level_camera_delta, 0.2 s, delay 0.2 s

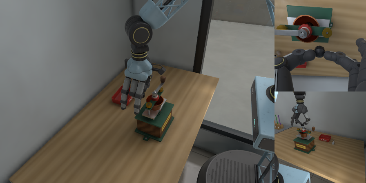R -15 545 651, -1 100 0, -48 0 -88, 18, tips 0 -23 158, 30 95 176, 0 18 160, -30 95 176. Camera 767, -4 63 77, 100 6 0

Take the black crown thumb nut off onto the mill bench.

R462529490499535501485t500504498i500500500m500494497r500500500
